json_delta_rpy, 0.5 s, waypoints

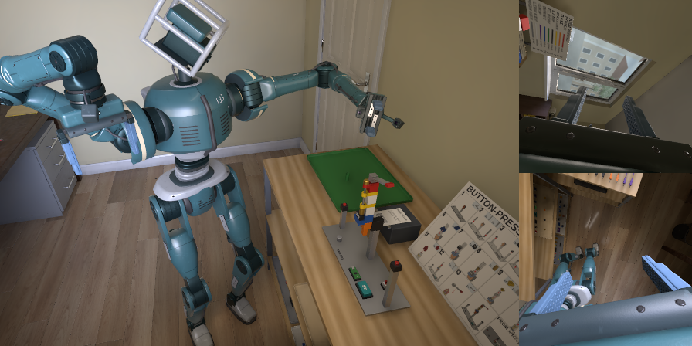R 328 -351 548, 0 0 -100, 0 -100 0, 110. L 553 261 509, 60 -77 23, -3 26 96, 58. Base. Camera 1025 -483 916, -66 50 -56, 63 78 -4

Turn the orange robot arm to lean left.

{"right": {"position": {"x": 0.0, "y": -0.1, "z": -0.1}}, "left": {"position": {"x": -17.8, "y": -18.5, "z": -72.4}, "rotation": {"roll": -16.8, "pitch": 20.9, "yaw": 20.1}}, "base": {"forward": 0.0, "left": -0.1, "turn_left": 0.0}}
